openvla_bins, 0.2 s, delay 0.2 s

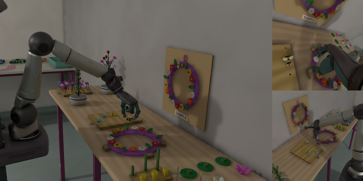R -33 129 1306, -3 97 26, 95 10 -29, 38, tips 16 21 125, 24 73 126, 6 73 125, -10 41 66, -21 39 60. Base. Camera 557, 3 -96 -26

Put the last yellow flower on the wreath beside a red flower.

107 120 159 128 109 123 100 128 128 128 128 128 128 128 128 128 128 128 128 128 128 128 128 128 128
